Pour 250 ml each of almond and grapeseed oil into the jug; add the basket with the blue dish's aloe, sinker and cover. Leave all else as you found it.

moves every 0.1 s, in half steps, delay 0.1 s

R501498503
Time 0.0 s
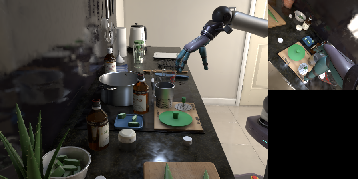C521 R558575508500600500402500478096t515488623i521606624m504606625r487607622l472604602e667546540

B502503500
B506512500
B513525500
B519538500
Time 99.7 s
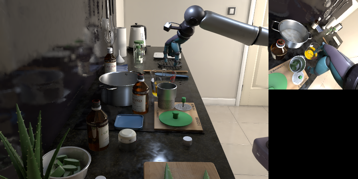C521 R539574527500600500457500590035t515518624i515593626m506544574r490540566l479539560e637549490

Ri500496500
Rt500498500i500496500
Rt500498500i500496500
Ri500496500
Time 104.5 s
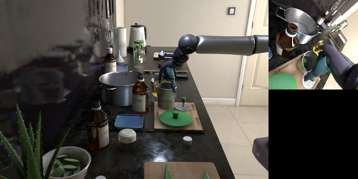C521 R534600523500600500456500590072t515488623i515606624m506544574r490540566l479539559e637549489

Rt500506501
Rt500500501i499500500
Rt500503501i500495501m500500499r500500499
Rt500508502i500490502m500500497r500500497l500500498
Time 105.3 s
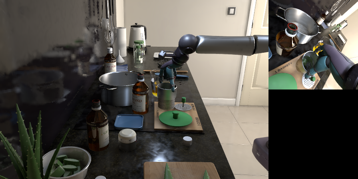C521 R534600523500600500457500590059t515495625i515595626m506544571r490540564l479539557e637549489

Rm500500497r500500497l500500498
Rm500500497r500500497l500500498
hold
Rm500500497r500501497l500501498
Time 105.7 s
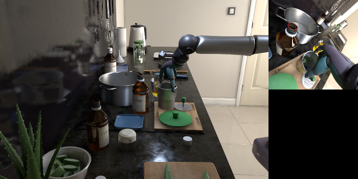C521 R534600523500600500457500590058t515496625i515595626m506544568r490540560l479539554e637549489

hold
Ri501489501m500500497l500501498
R502494501
R502482501t499508501m500501498r499501499l500501499
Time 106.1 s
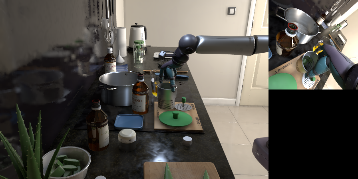C521 R534600523500600500457500590058t515496625i515595626m507544565r490541558l479540552e637549489

R502464501
R502448501
R501432503t500510502i500491501r500502499l500501499
R501412503
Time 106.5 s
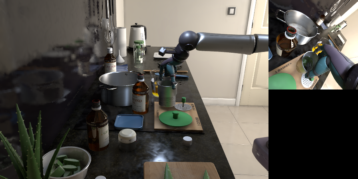C521 R534595523500600500457500590059t514495625i516593626m506545563r490541557l478541551e637549489

R502390507500498500500
R502376518500494500500
R504378537500488500500
R503404571500476500500
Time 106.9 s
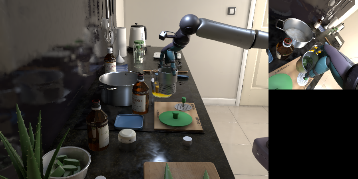C521 R534579524500600500456500590059t514496625i515594626m506545563r490543556l478542551e634550490

R503434602500464500500
R502464623500458500500
R503482632499454502500
R503496632499454502500
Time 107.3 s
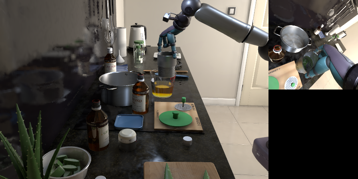C521 R534565538500600500441500580059t515496625i515594626m506545563r490543556l478542551e629552495

R502500628501454503500
R501504606502462501500
R503506577502472501500
R504504544
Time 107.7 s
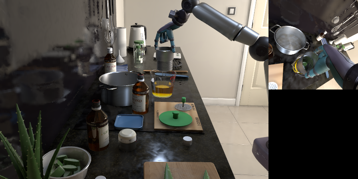C521 R534565560500600500422500562059t514496625i515594626m506545563r490543556l478542551e626555507

hold
R503498503
hold
hold
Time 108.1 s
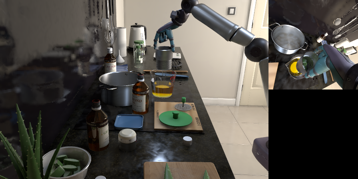C521 R534566565500600500418500557059t515496625i515594626m506545563r490543556l478542551e624557511

hold
hold
hold
hold
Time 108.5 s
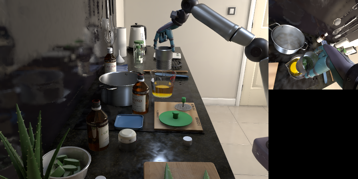C521 R534566565500600500418500557059t515496625i515594626m506545563r490543556l478542551e624557511

R503498497
hold
hold
hold
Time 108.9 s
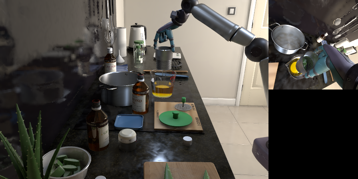C521 R534566565500600500418500557059t515496625i515594626m506545563r490543556l478542551e625557511

R503500499
R499514496
R498530495t501509502
R498546495
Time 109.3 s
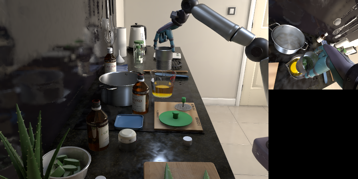C521 R534567565500600500418500557059t515496625i515594626m506545563r490543556l478542551e625557511

R501554498
R503558499
R503558499
R503558499e523490495
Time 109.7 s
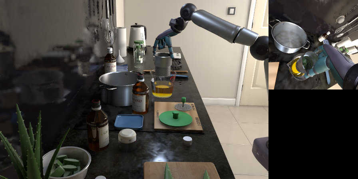C521 R533576564500600500418500557060t515495625i515594626m506545563r490543556l478542551e629554508

R503558499
R503558499
R503558499
R503560499t499509501
